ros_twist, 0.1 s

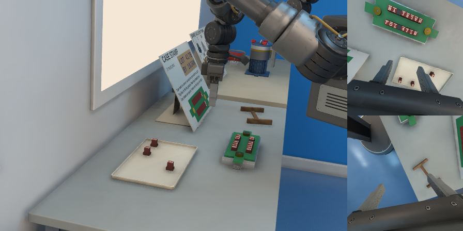R 439 -200 252, 0 0 -100, 93 37 0, 104. L 441 200 181, 0 1 -100, -63 78 0, 60. Camera -448 1227 561, 68 -66 -31, -68 -73 7

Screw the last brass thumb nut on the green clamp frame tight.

finished: true
